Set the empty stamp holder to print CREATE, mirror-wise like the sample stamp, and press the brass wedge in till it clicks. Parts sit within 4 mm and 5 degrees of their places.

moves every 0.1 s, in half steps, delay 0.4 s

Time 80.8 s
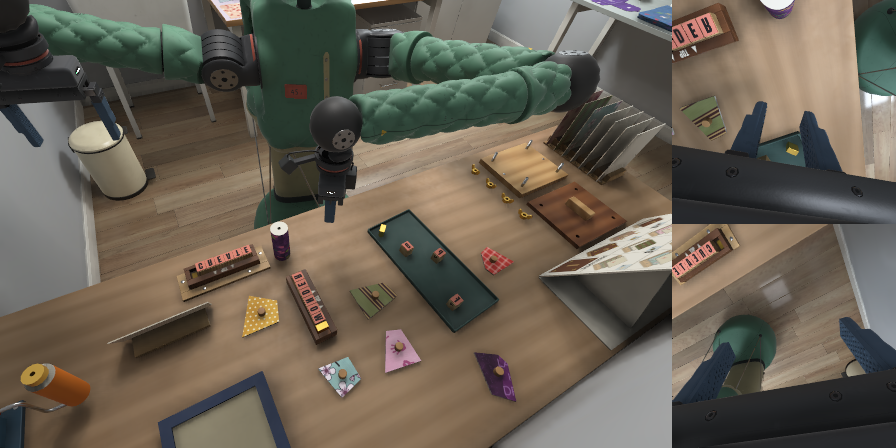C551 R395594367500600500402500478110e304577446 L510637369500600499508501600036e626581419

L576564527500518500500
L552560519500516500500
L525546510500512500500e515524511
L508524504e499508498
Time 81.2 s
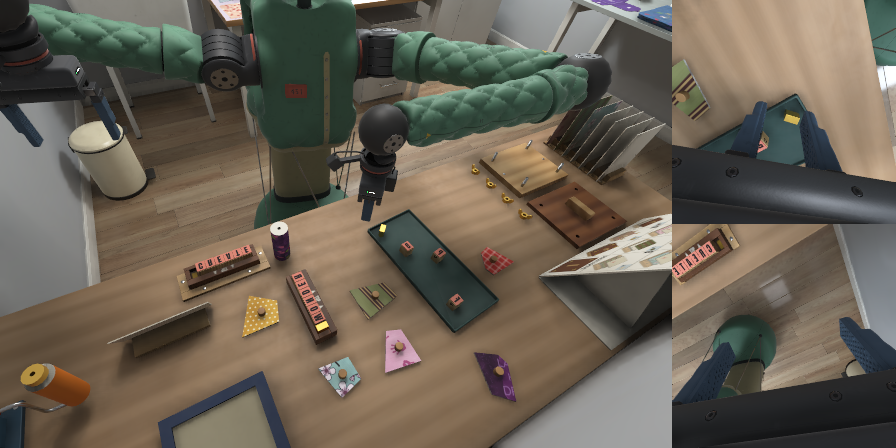C551 R395594367500600500402500478110e304577446 L530645376500600500524501597036e643589433

Le496504495
hold
L501496504500500500500
L501498504
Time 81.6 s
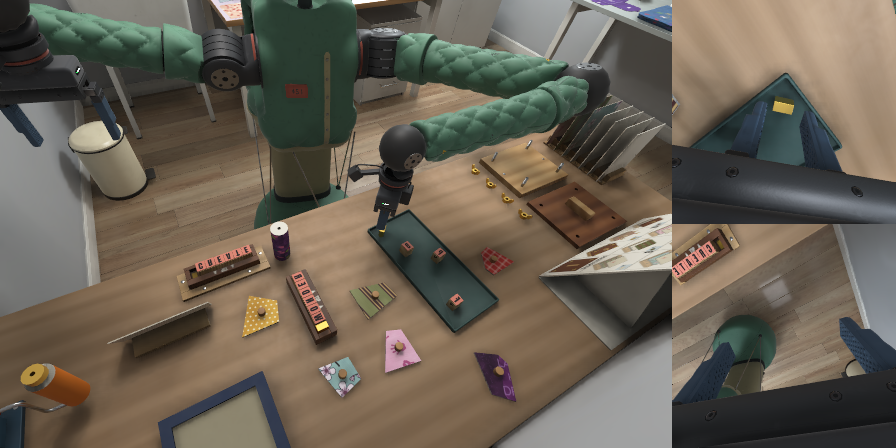C551 R395594367500600500402500478110e304578446 L537655378499600500532500595036e649594437

L501510502
L501524502
L501530502
L501526502
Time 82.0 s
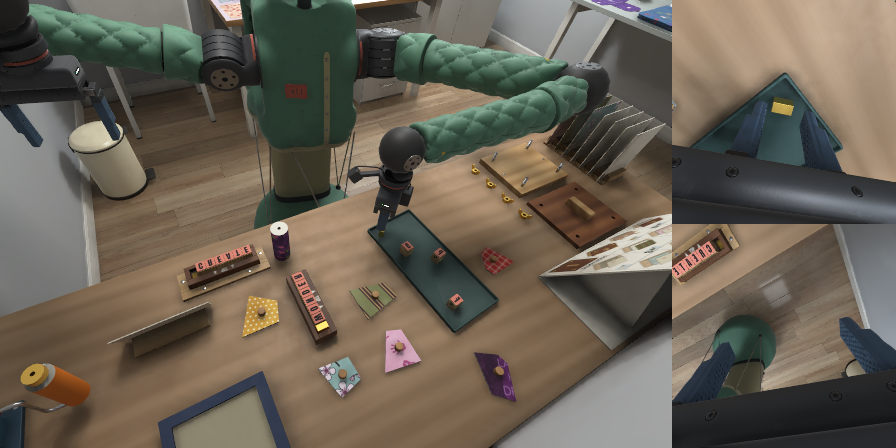C551 R395594367500600500402500478110e304578446 L537656379500600500532500595036e649595438

L501514504
hold
hold
hold
